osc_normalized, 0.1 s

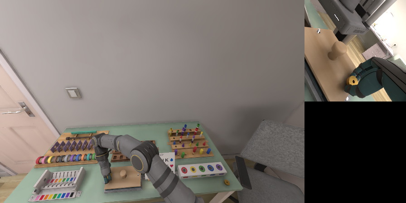R 312 368 61, 0 0 -100, -97 -24 0, 19, tips 13 23 105, 18 55 105, 3 56 105. Base. Camera 29 152 723, 84 -8 -53, -9 -100 0

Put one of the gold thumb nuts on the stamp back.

[-0.001, 0.001, 0.003, 0.000, 0.000, -0.272, 0.89, 0.000, 0.000, 0.000, 0.000, 0.000, 0.000, 0.000, 0.000, 0.000, 0.000, 0.000, 0.000]
